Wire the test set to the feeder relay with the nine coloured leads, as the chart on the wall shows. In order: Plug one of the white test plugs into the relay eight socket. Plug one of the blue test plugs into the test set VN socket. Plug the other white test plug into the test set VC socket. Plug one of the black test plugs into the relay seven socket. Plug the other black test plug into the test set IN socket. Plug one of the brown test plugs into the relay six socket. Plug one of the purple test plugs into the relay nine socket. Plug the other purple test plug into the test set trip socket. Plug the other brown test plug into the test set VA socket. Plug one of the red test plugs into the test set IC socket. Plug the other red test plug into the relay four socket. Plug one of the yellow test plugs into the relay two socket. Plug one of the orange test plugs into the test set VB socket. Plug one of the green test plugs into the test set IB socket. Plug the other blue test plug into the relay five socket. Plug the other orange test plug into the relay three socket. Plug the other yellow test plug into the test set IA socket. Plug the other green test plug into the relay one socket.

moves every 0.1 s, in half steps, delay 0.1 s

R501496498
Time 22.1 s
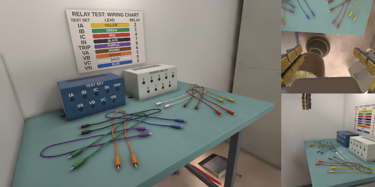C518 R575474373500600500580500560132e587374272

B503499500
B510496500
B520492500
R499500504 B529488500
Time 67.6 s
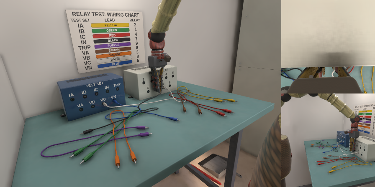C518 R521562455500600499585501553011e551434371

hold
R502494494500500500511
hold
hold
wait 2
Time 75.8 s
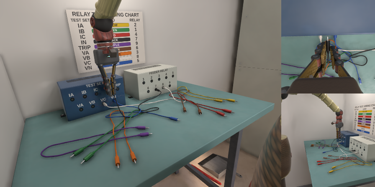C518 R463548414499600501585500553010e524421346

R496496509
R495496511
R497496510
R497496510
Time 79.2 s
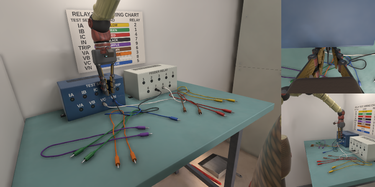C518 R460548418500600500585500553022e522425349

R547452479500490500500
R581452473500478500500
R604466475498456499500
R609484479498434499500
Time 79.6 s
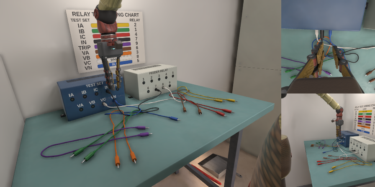C518 R471540414499600501579500561028e528416345

R606502482498420499500
R599508484501418498500
R597510486501418498500
R597514486501416498500
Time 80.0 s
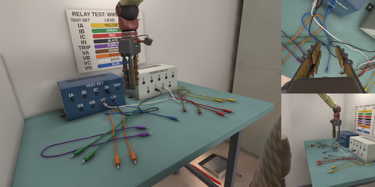C518 R491541411499600500537500593042e539407341

R597516486498416499500
R597518486498416499500
R596518488501418498500
R596520488501418498500
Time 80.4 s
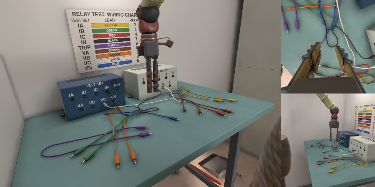C518 R510545408499600499481500598042e548403340

R594522487501418498500
R594524487500416500500
R592524489500416500500
R592526487500416500500
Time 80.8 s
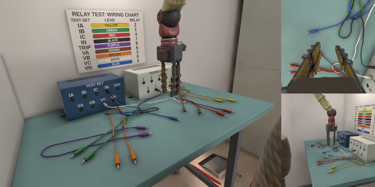C518 R529550405499600500431500572042e556401340

R597530486501418498500
R602532487501422498500
R596534488501440498500
R581532490500464500500
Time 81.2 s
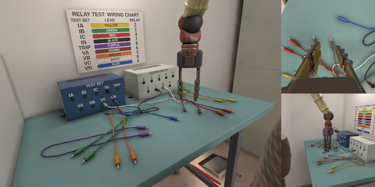C518 R548556403500600499403500525042e564402342

R551522493501484498500
R524510496
R505502497
hold
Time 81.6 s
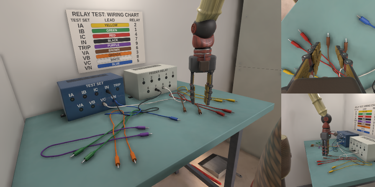C518 R558561402500600499401500514042e569404344

hold
hold
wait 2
R497496495
hold
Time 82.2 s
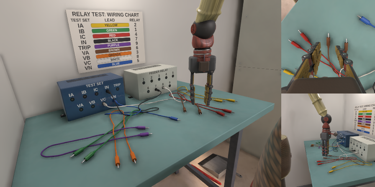C518 R558561402501600499401501515042e569404344

hold
hold
R501520498501506502480
R503540497501512502500
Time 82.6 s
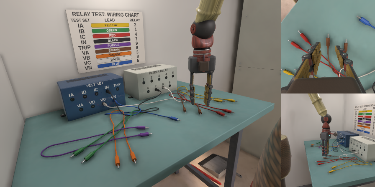C518 R557561402501600500401501515042e569404344

R503546497
R500530500
R500516500
R501508496
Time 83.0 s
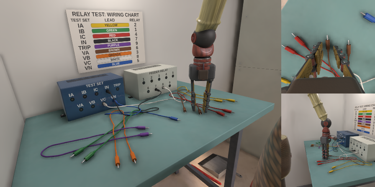C518 R557569402500600500402500520027e569409348

R501502496
hold
R499500498
R499498498500500500478
hold
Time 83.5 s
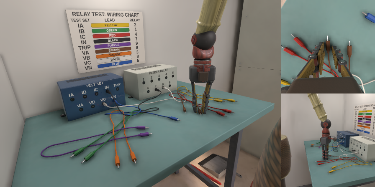C518 R558570402500600500402500520022e568410349

hold
hold
hold
hold
hold
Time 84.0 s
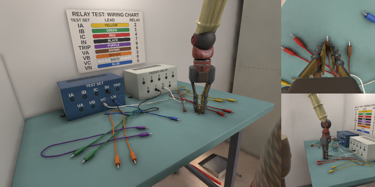C518 R557571402500600500402500520012e568410349

hold
hold
hold
R496478501500502500500
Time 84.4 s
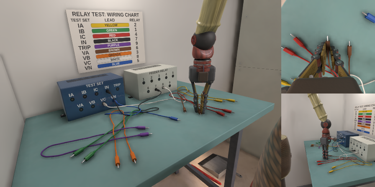C518 R557571402500600500402500520011e568410349

R488456505500508500500
R473432518500530500500
R456424526500556500500
R448430532500574500500
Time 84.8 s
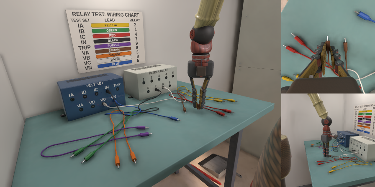C518 R555564403499600500404499528011e568406346

R449444530500580500500
R451456531500582500500
R452458533499584502500
R452462535499584502500
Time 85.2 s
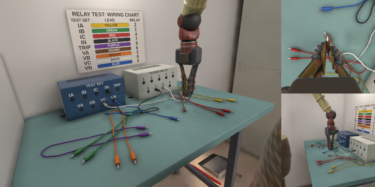C518 R545552410500600500431500573011e564402343

R449468536499584502500
R446478540500584500500
R445484544500584500500
R447494544499584502500
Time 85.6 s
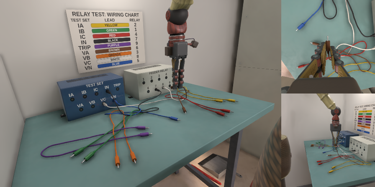C518 R535546418500600500482500598011e560403345

R449498547501582502500
R453510546502582501500
R455518546502582501500
R456528549502584501500
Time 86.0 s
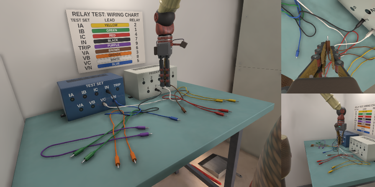C518 R525547428500600500538500592011e555409351

R458536549501580502500
R461546548501562502500
R466550545501542502500
R475542535502522501500
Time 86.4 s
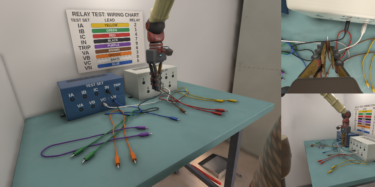C518 R516555438499600500580500561011e549420360

R484526523
R494510509
hold
hold
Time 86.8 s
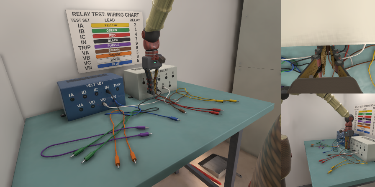C518 R512562444499600501585500553011e546427365

hold
R501498498
hold
R501498498
